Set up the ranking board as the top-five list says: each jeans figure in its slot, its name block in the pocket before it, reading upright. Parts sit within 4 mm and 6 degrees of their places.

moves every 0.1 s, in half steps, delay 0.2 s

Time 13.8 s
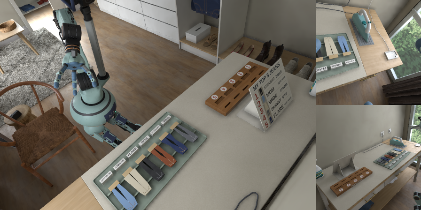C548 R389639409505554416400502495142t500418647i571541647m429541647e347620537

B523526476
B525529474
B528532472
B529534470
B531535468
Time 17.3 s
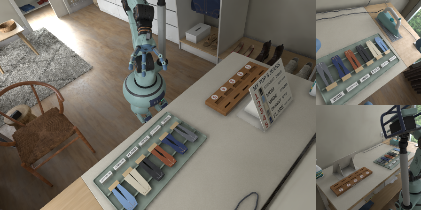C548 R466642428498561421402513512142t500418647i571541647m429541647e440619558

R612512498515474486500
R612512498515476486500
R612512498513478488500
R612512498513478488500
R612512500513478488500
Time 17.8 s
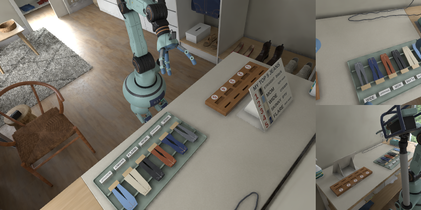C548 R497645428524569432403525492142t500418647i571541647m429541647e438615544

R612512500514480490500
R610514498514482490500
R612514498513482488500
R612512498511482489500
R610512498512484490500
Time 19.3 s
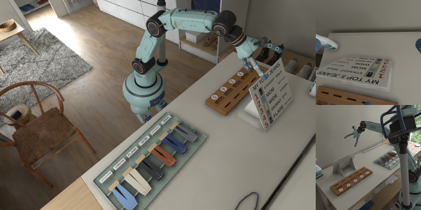C548 R589656429566571476426557465142t500418647i571541647m429541647e482630496

R552506500497494490500
R530502502498496494500
R513500501499498496500
hold
hold
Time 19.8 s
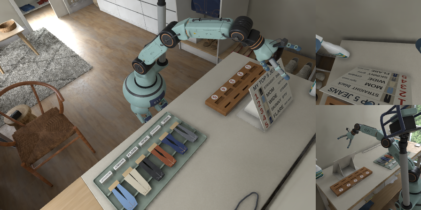C548 R607658429573566481433563461142t500418647i571541647m429541647e495642490

hold
R488502495501502502500t500506500i495497500m505497500
R471506492501504504500t500512500i490494500m510494500
R445512488500506506500i490494500m510494500
R423516484496508507500t500509499i491495499m509495499
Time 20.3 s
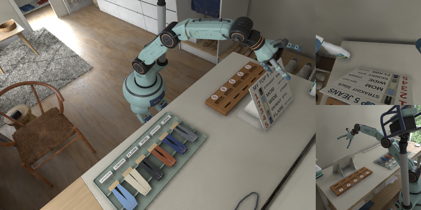C548 R607658429573566481433563461142t500419647i570540647m430540647e494642490

R405518481489510505500t500506500i491495500m509495500
R395522482485512504500t500506500i490495500m510495500
R394524484481512505500t500506500i490494500m510494500
R394526484479510506500t500507500i490494500m510494500
R397532487479508508500t500507500i490494500m510494500
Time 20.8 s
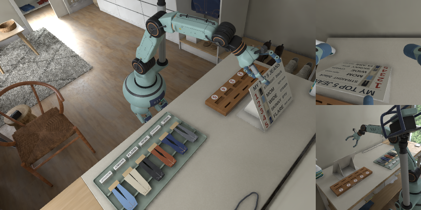C548 R585663424569567470428558463112t500434647i554531647m446531647e477627498

R397540487479508512500t500508500i490494500m510494500
R400544491482506516500t500508500i490494500m510494500
R404548491486504516500t500509500i490494500m510494500
R406550491490504517500t500509500i489494500m511494500
R404552491493506521500t500510500i489494500m511494500
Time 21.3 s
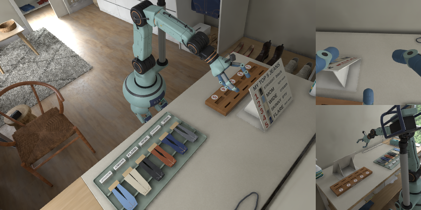C548 R556672420561564453421544458082t500445647i540523647m460523647e460618511

R403554494496506522500t500512500i495497500m505497500
R406554497500504523500t500512500i495497500m505497500
R408554497505504524500t500512500
R408554497506504523500t500503499i493496498m507496498
R406554497509504525500t500513496i481489492m519489492
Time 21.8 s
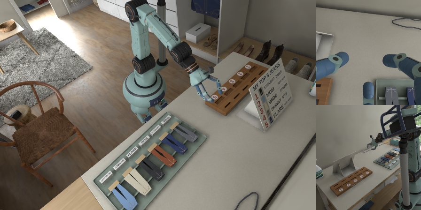C548 R530686418547570447413527458053t500461647i528516647m472516647e453616518

R406554499511504524500t500504499i495497498m505497498
R406554499515504525500t500513497i489493495m511493495
R406554499520504526500t500497502i511506504m489506504
R407552501523504523500
R407554501525504522500
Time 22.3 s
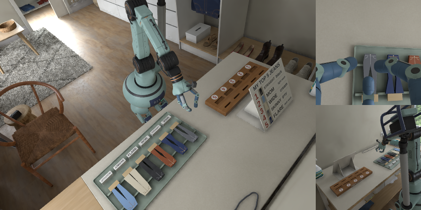C548 R504702418529583453408511463026t500474645i516509643m484509643e452616520

R407556501529504521500
R409556501533504520500
R413554501534502517500
R416554503533502516500
R426552502528504513500
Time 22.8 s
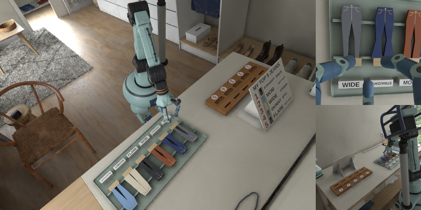C548 R478717419510596475406501467043t500470646i526514646m474514646e455618510

R440546502524506510500
R459534503516506506500
R476520503509504502500
R490510501502502501500
hold
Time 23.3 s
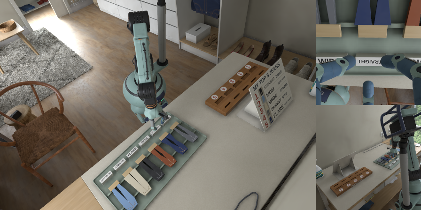C548 R460730420501600499404500471043t500470646i526515646m474515646e455622495

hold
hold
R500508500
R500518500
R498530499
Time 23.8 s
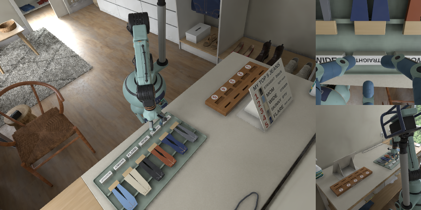C548 R458731420500600500404500471043t500470646i526515646m474515646e455623494

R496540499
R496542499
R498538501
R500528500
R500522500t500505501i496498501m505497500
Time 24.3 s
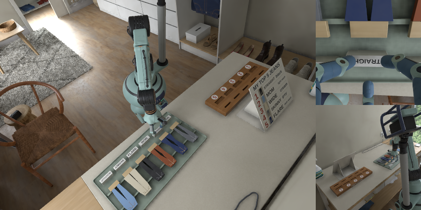C548 R458739420500600500404500471043t500470646i526515646m474515646e456625490

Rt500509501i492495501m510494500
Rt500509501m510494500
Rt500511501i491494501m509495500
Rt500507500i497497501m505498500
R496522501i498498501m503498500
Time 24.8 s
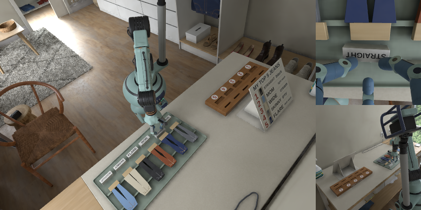C548 R458741420502600499404501471030t500476646i519512646m481510647e456625489

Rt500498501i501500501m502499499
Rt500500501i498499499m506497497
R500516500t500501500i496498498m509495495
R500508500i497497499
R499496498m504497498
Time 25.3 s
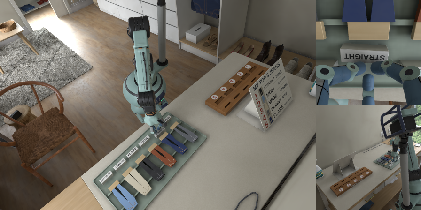C548 R458742420501600499404501471010t500488643i510507644m487507646e456626488

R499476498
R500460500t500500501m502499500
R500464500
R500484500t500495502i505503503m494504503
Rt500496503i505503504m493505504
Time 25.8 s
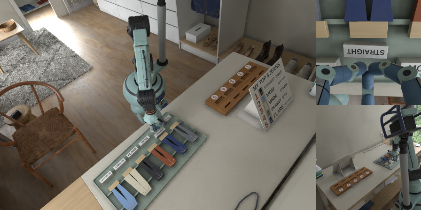C548 R458737420500600500404500471003t500488644i508504643m494503643e455624491

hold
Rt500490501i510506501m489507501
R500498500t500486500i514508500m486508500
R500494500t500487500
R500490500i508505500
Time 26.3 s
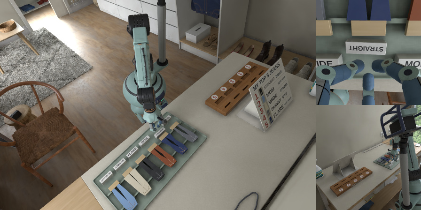C548 R458735420500600500404500471016t500483647i514508647m486508647e455624492

R499490498
R499492498
hold
hold
hold
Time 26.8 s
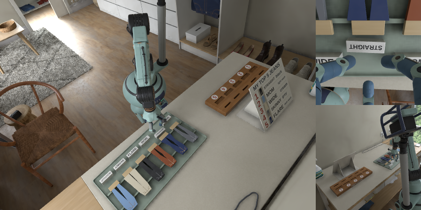C548 R457733420500600500404500471044t500470647i526515646m475515646e455623493

hold
R505500496
R514500490500502500500
R521506486500504500500
R522516483500504500500
R519524486500504500500
R516532489
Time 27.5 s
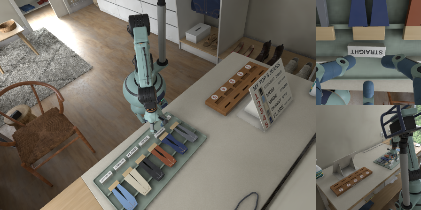C548 R460733418500600500404500473044t500470647i526515646m474515646e456624491

R509534493500502500500
R503534497
R500526500
R501516502
R501508502
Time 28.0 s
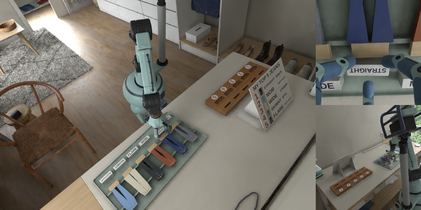C548 R463741416500600500403500475044t500470647i526515646m474515646e458628485

hold
Ri501499501
Rt500507500i496497501m505497500
Rt500513500i491494501m510494501
Rt500502500i490493500m510494500
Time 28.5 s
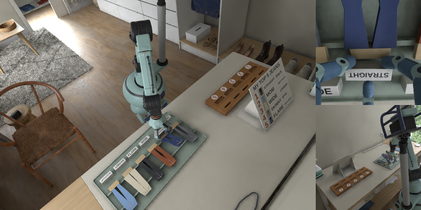C548 R463744416500600500403500475044t500470647i525515646m474515646e458628484

Rt500502499i495496499m505497500
Rt500503498i497498498m503498497
Rt500506498i497499497m505498496
R500498500
R499492498
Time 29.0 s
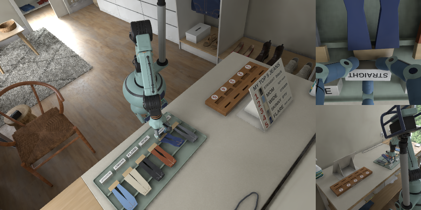C548 R463744416500600500403500475030t500476647i519510647m479511648e458628484

R499482498t500502499
R500468500
R501458502i497501499
R500460500
R499466498
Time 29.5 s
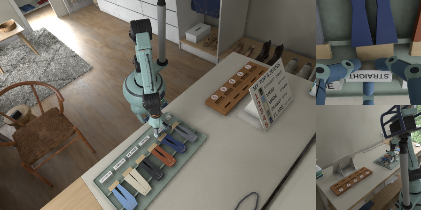C548 R463739416500600500403500475028t500479646i518509645m479512646e457627486

R500480500i497502499
hold
hold
Rt500502499i498499499m505497498
hold
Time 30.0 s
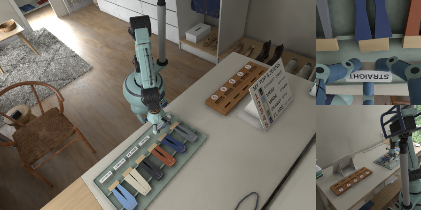C548 R463732416500600500403500475028t500479646i518510645m479512646e457625490

B506505502
B515511506
B520515508
B518513506
hold
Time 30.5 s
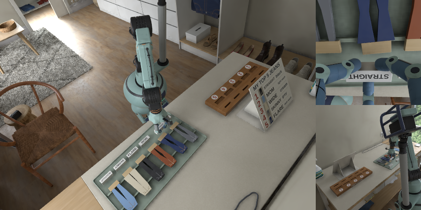C548 R467732416500600500403500474028t500479645i518509645m479512646e461625489

Ri497501499
hold
Ri497501500
hold
hold
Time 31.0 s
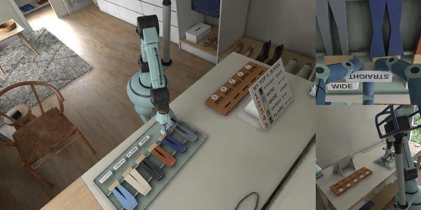C548 R474732414500600500404500473027t500479645i518509645m479512646e466625488

hold
R509492502498496499500
R521484500493492498500
R534478503487486499500
R545476504483480499500
